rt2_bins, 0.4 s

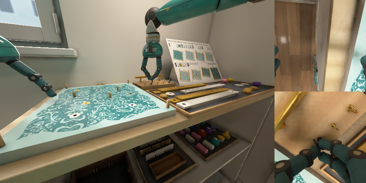R 560 -271 860, 1 -1 -100, -70 -72 0, 0, tips 0 -8 145, 12 5 147, -12 3 146. L 502 170 836, 1 -9 -100, 2 -100 9, 126, tips 0 75 145, 12 -74 147, -12 -74 147. Base. Head -23 17. Camera 178 -36 923, 88 -37 -30, -39 -92 0

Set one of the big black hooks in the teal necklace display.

0 125 132 148 128 128 128 255 128 128 128 128 128 128 128 128 128 128 128 128 128 128 128 0 128 128 128 128 128 128 128 128 128 128 128 128 128 128
